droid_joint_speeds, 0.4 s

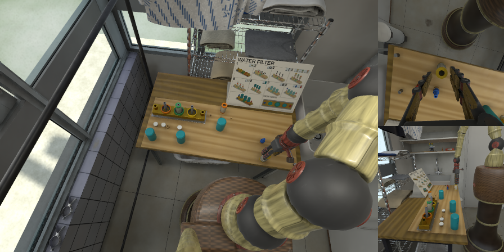R joints 36 16 50 103 2 11 -48, 357 -236 120, 0 1 -100, -17 98 1, 51. Torso joints 400. Base. Camera 39 191 1071, 44 2 -90, 5 -100 0

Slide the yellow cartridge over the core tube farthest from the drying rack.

[-0.01, 0.00, 0.00, 0.00, 0.00, 0.00, 0.01, 0.61, 0.000, 0.000, 0.000, 0.000]
